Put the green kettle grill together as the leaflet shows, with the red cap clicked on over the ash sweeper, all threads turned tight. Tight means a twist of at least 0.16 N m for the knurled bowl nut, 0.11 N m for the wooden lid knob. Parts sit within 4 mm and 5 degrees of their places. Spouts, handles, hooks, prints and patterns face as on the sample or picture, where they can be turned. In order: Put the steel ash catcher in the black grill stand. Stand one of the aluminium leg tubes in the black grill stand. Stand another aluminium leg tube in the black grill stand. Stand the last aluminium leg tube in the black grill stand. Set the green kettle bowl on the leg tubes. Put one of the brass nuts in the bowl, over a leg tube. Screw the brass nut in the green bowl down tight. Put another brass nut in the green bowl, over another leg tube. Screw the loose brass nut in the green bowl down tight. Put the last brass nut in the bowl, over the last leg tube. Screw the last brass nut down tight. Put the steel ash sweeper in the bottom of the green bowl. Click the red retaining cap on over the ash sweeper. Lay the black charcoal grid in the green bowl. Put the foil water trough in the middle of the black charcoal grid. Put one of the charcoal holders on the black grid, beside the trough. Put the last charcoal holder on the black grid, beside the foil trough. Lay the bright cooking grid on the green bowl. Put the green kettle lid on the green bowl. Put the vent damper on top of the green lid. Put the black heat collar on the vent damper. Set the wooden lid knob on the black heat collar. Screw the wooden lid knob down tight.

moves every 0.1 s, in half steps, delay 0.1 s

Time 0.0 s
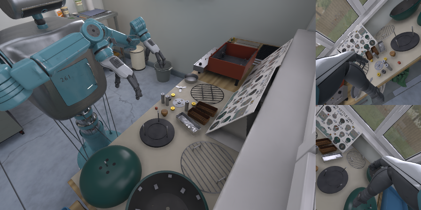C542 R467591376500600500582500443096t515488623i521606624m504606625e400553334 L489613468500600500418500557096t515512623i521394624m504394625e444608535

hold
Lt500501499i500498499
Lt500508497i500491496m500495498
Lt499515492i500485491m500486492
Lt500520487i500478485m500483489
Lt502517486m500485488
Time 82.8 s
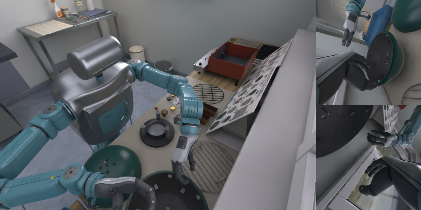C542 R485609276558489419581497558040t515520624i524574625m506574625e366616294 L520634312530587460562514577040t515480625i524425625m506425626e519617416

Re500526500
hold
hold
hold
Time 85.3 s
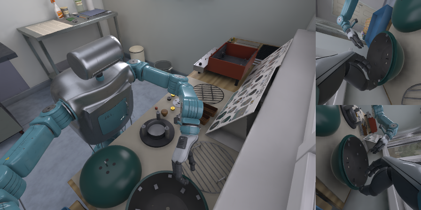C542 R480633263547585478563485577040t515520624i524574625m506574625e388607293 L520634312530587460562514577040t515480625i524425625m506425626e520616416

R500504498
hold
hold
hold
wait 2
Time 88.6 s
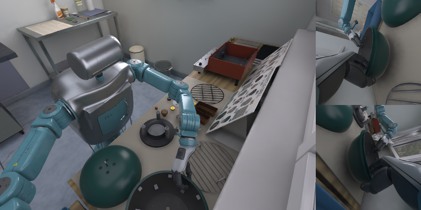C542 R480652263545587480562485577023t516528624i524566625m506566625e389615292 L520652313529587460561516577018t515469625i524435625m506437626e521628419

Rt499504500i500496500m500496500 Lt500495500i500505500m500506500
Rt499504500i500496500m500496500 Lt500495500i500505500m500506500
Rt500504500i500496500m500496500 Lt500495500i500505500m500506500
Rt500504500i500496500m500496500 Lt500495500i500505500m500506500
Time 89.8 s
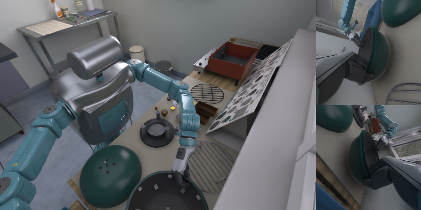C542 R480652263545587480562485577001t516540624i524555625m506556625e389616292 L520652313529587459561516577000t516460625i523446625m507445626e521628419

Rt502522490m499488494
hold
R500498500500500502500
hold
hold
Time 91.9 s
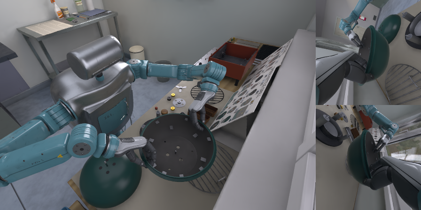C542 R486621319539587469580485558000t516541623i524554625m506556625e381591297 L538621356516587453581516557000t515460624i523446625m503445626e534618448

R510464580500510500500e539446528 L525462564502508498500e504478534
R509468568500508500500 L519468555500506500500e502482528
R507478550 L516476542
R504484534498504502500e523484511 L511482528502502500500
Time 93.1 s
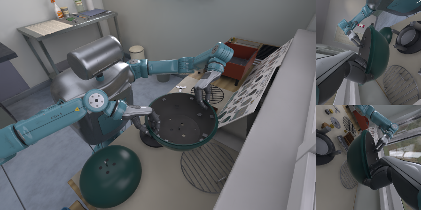C542 R489612340536587467585485551000t516541623i524554625m506556625e391578304 L544612373512587452585516550000t514460624i523446625m503445626e535614457

B486515472
B478524458
Lt501475489i498513494 B472531447
B468537437
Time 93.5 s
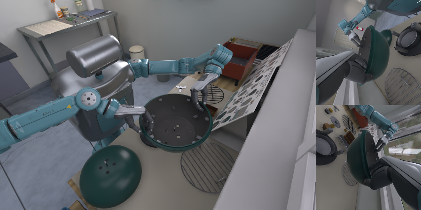C542 R479612342533587463589484542000t516541623i524554625m506556625e375578318 L536612369508587451589516542000t514460624i523446625m503445626e536614453

L500498502 B465540431
B464542428
B464542428
B466540432
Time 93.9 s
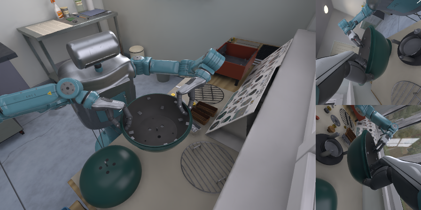C542 R460612349525587458595484525000t516541623i524554625m506556625e356578341 L521612365499587450596516525000t514460624i525446625m503445626e536614448

B469536438
B473530447
B479523459
B486516472
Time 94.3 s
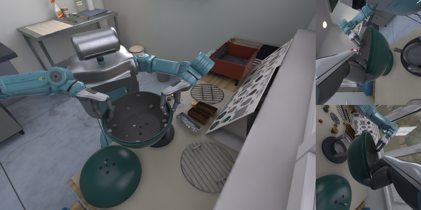C542 R440612360516587454599485505000t516541623i524554625m506556625e336578376 L504612364488587451599516505000t514460624i525446625m503445626e535614441

B493508486
hold
hold
hold
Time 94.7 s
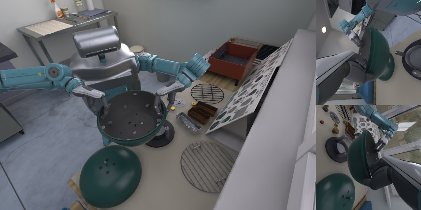C542 R437612363514587453599485501000t516541623i524554625m506556625e335578380 L501612364487587452599516501000t514460624i525446625m503445626e535614441

hold
hold
hold
R506500509500502500500 L506498507500502500500t500474489i496514494m502516492
R515500519 L515500513
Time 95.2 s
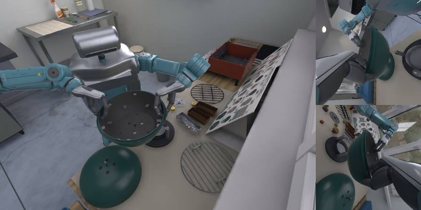C542 R437612363514587453599485501000t516541623i524554625m506556625e335578380 L501612364486587452599516501000t514460625i525446625m503445626e535614441

R529504537500504500500e535492492 L528504524500504500500m501515492
R539506553500508502500e554484492 L541508534500508498500t499474488i495514493m498511494
R547510563500510502500 L548510540500510498500
R550508567498512502500t500521491i496487494m500488493 L551510542502512498500
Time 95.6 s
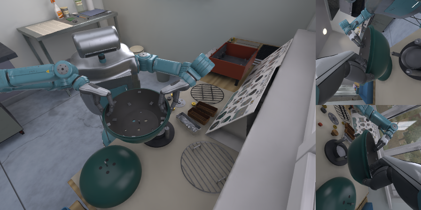C542 R444614371512587453599485497000t516540623i524554625m506555625e345575379 L507614369484586452599517496000t515460625i524447625m509446626e538616445

R550510565498512500500 L548512538502512498500
R546514559500512500500e579484503 L543514535502510498500
R538514551500510500500 L538514530500508500500t501475489i498513494m498512494
R532514542500508502500m498490495 L530514524500508500500
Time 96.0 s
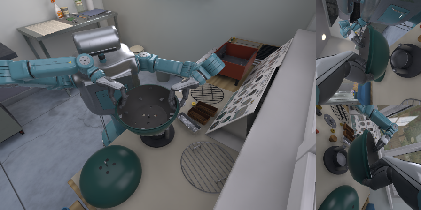C542 R454617384508587452598485489000t515540623i522554625m508555624e361570380 L517617377480586454598517489000t514460624i522446625m508446626e541618450

R521508530 L520510518
R513504520 L513504511502502498500
R506502509500502500500
hold
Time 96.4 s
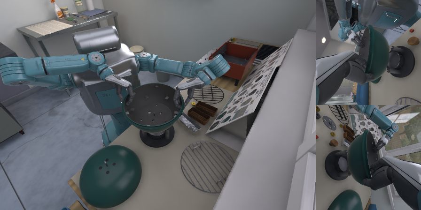C542 R458619389507587451598485486000t515540623i522554625m507555625e367568382 L521619380478587455597517486000t514460624i523446625m508446626e541618451

Rm498489494 L500498502
L498498502500500498500
hold
hold
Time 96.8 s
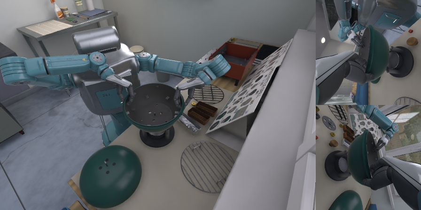C542 R458619389507587451598485486000t515540623i522554625m506555625e367568382 L521619380479587455598517485000t514460624i523446625m508446626e541618451

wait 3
R500496502
hold
Ri499488495m499488494 Lt502474488m497513493
hold
hold
R501502504 L500500502498500498500
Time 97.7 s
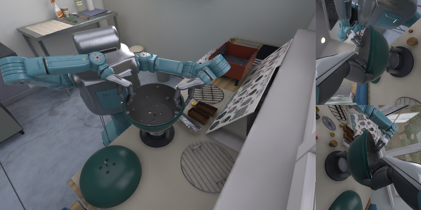C542 R459619389507587451598485486000t515540624i524553625m505555625e367568382 L521619380479587455598517485000t514460624i523446625m504446626e542618451

R501506506497500503500 L503504503496500499500
R504512509493500504500 L506512507494500499500
R505518511490500502500 L507518511490498500500
R504524509492500502500 L505524511490498500500
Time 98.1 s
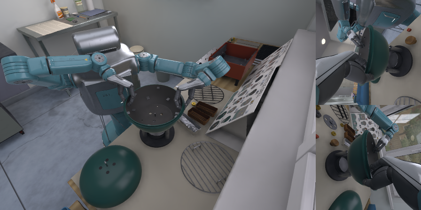C542 R459621390506585447598485487000t515540624i524554625m505555625e370568383 L522622381478584451597516484000t514460624i523446625m504446626e543621455

R502524508495500503500 L504524507494500499500
R501522504 L501522504e506508517
R500518502 L500518502
R500512502 L500510500
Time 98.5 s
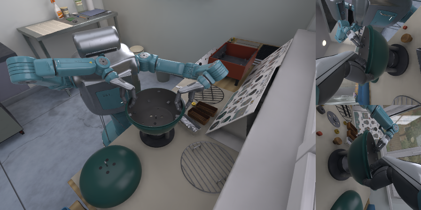C542 R460626391505583445598485487000t515540624i524553625m505554625e374569382 L522627382478583449597516484000t513460624i523446625m504446626e544624458

L500506500
R500506500
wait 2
R500506498500502502500 L502506500
hold
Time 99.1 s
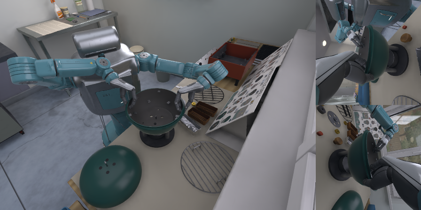C542 R460626391505583445598485487000t515540624i524553625m505554625e374569382 L522627382478583448597516484000t513460624i522447625m504446626e544624459

R502504498 L503506497
R502504500
L504506499
R500506502 L502506502
R498506502 L501506504
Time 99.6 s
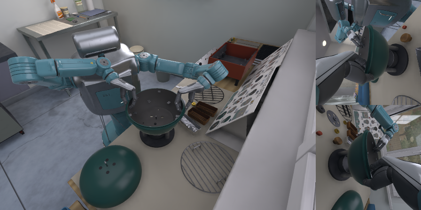C542 R460626391505583445598485486000t515540624i524553625m505554625e374569383 L523627382478583448597516484000t513460624i522446625m504446626e544624458

R497504503 L498506502
R494504501 L496506501
R494506499 L496506499
R495506497 L497506497
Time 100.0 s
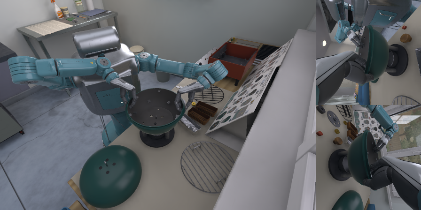C542 R460626392505583445598485486000t514540624i524553625m505554625e374569383 L522627383478583448597516484000t513460624i522447625m504446626e544624459

R497504495 L499506494
R501504494 L503506493
R503506493 L505506493
R503506497 L505506497
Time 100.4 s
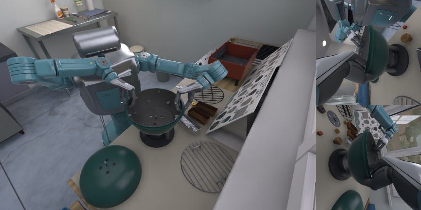C542 R459626391505583445598485486000t515540624i524553625m505554625e374569382 L522627382478583448597516484000t513460624i522446625m504446626e544624458

hold
hold
R500504502 L500506502
R498504502
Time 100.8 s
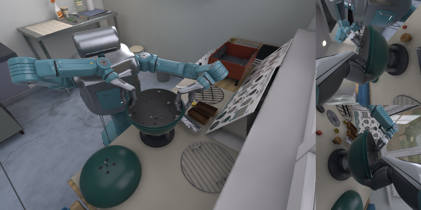C542 R460626391505583445598485486000t514540624i524553625m505554625e374569382 L522627382478583448597516484000t513460624i522447625m504446626e544624458

hold
hold
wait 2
R502506498t502522490i496487494 L503506497
R503506497 L505506497
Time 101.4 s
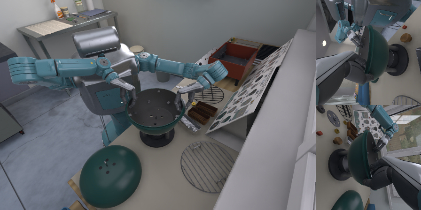C542 R460626391505583445598485486000t514540624i524553625m505554625e374569382 L522627382478583448597516484000t513460624i522446625m504446626e544624458

R506504499e504498501 L508506498
R504504501e502496502 L506506501t504475489m501514493
R501504504e503496503 L503506503
R497504505e500498502 L499506506
